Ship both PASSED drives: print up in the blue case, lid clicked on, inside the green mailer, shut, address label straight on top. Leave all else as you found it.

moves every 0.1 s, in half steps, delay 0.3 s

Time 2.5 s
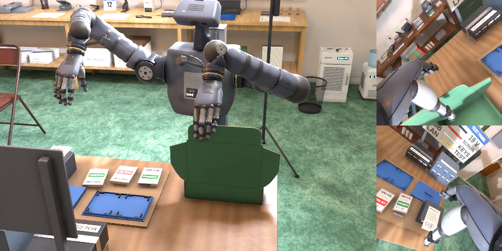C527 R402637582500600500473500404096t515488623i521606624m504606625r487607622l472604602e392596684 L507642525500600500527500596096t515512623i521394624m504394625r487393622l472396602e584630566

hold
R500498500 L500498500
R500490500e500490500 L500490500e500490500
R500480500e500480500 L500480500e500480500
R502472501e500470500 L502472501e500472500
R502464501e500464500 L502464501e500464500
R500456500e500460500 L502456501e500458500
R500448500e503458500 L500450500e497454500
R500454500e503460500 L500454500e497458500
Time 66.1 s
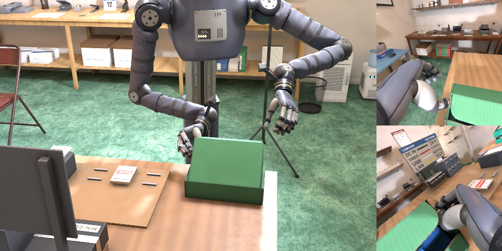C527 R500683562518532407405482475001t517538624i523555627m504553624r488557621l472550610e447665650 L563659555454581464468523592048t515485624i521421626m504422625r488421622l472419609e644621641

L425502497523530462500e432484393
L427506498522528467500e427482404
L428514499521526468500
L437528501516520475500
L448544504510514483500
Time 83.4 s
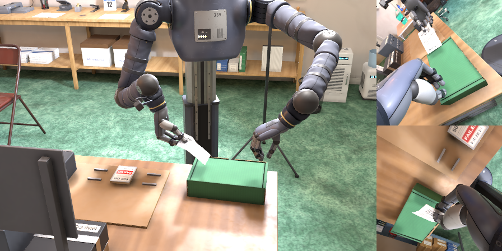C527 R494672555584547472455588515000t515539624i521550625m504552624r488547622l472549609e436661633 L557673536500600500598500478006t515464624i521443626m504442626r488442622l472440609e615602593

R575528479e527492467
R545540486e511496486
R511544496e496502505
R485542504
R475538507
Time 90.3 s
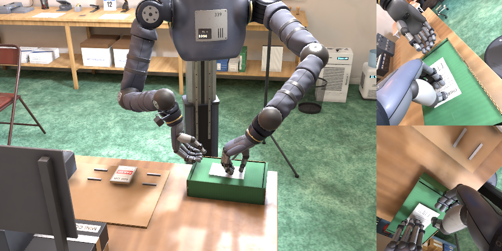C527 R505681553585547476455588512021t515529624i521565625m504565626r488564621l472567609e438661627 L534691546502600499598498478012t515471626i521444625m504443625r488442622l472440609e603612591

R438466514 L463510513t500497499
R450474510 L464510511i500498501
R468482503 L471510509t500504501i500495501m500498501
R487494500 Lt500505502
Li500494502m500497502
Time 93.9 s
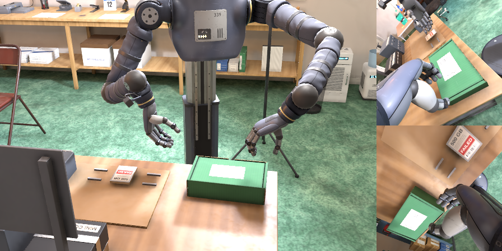C527 R483667557585547476455588512048t515515624i521578625m504579626r488579622l472581609e423656632 L556669536501600500597499478049t515485625i521421625m504421625r488421622l472419609e615599593

hold
hold
hold
hold
hold
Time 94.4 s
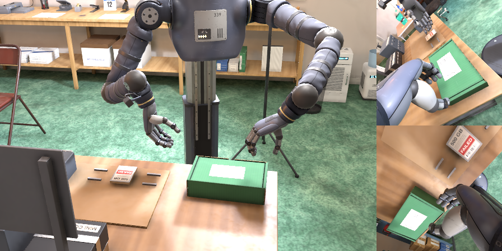C527 R483667557585547476455588512048t515515624i521578625m504579626r488579622l472581609e423656632 L556669536501600500597499478049t515485625i521421625m504421625r488421622l472419609e615599593

done
